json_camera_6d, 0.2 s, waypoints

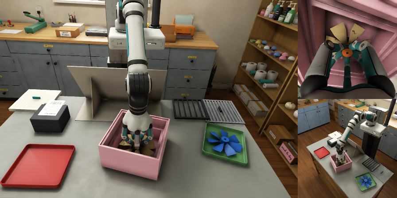R -44 161 713, -5 82 56, 60 47 -64, 25, tips 0 -21 146, 19 -6 146, 12 16 146, -12 17 145, -19 -7 146. Base. Camera 599, 5 -83 -56
{"arm": {"position": [-0.044, 0.161, 0.713], "rotation": [0.795, -0.311, 0.521, 0.604, 0.473, -0.641], "gripper": 0.025, "thumb": [0.000, -0.021, 0.146], "index": [0.019, -0.006, 0.146], "middle": [0.012, 0.016, 0.146], "ring": [-0.012, 0.017, 0.145], "little": [-0.019, -0.007, 0.146]}, "base": [0.000, 0.000, 0.000]}

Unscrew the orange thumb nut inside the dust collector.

{"arm": {"position": [-0.045, 0.161, 0.712], "rotation": [0.450, -0.487, 0.748, 0.892, 0.291, -0.347], "gripper": 0.010, "thumb": [0.000, -0.013, 0.142], "index": [0.009, -0.003, 0.141], "middle": [0.005, 0.005, 0.140], "ring": [-0.005, 0.009, 0.140], "little": [-0.009, -0.003, 0.141]}, "base": [0.000, 0.000, 0.000]}
